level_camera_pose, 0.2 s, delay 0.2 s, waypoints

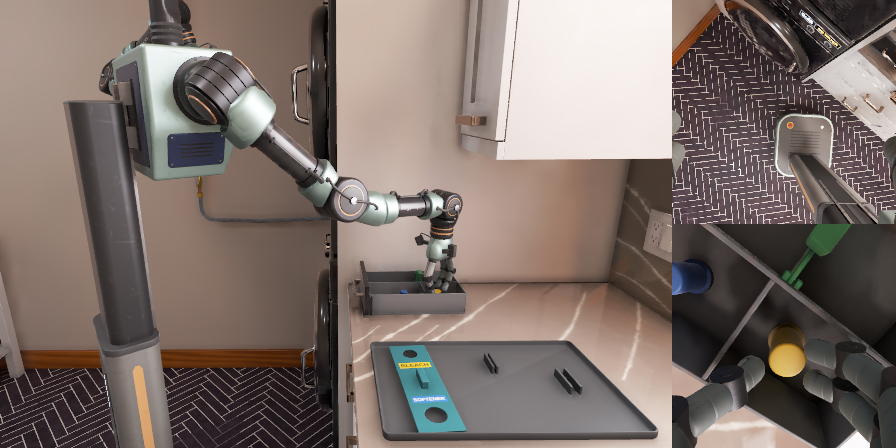R 273 474 1041, -1 100 2, 75 0 66, 25, tips 0 -21 146, 12 21 146, -12 20 146. L -384 -39 1307, 31 94 12, 60 -9 -80, 126, tips 0 75 145, 12 -74 147, -12 -74 147. Base. Camera 536, 0 27 96, 100 1 0
R568618510499600502575500566025t500500500i500500500m500500500 L404490577531594512560491420126t500500500i500500500m500500500 B500500500

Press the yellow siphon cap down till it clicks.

R568616510500600500575500566026
